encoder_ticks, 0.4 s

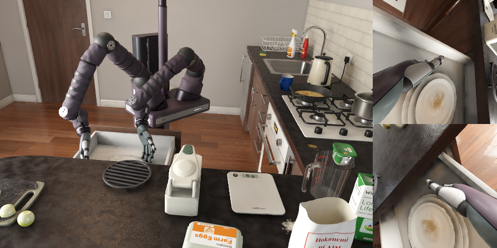R joints 59 23 -22 107 77 47 -22, 337 -593 87, 77 49 -40, 14 -75 -65, 15, tips 77 100 97, 31 125 135, 6 135 143, -20 125 137, -45 106 117. L joints -53 75 25 86 68 -53 55, 371 -448 91, 42 -87 -26, -55 -47 69, 16, tips 77 -100 97, 31 -125 135, 5 -136 142, -20 -126 138, -45 -106 117. Torso joints 500. Camera 1437 -1047 816, -69 58 -43, 64 77 3
2715,2310,1801,3267,2929,2588,1795,15,77,100,97,31,125,135,6,135,143,-20,125,137,-45,106,117,1446,2906,2337,3025,2822,1444,2676,16,77,-100,97,31,-125,135,5,-136,142,-20,-126,138,-45,-106,117,500

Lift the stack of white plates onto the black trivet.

2709,2300,1805,3289,2940,2576,1782,15,77,99,97,31,125,135,6,133,144,-20,125,137,-45,107,117,1438,2917,2342,2998,2832,1443,2659,15,77,-100,97,31,-125,136,5,-132,145,-20,-126,138,-45,-106,117,500
